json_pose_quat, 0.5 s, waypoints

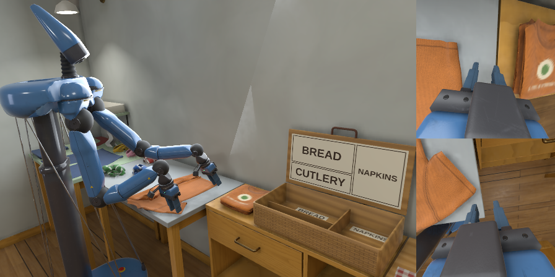R 441 -271 858, 20 5 -98, 55 -83 8, 35. L 700 -49 856, 43 -4 -90, 36 -91 22, 32. Base. Camera 363 -1556 1547, 19 94 -27, 97 -22 -7
{"right": {"position": [0.441, -0.271, 0.858], "rotation": [0.008, 0.950, 0.293, 0.105], "gripper": 0.035}, "left": {"position": [0.700, -0.049, 0.856], "rotation": [0.068, 0.953, 0.203, 0.214], "gripper": 0.032}, "base": [0.000, 0.000, 0.000]}

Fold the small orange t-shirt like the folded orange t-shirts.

{"right": {"position": [0.469, -0.199, 0.844], "rotation": [0.013, 0.872, 0.487, 0.041], "gripper": 0.032}, "left": {"position": [0.697, 0.016, 0.845], "rotation": [-0.017, 0.966, 0.206, 0.158]}}
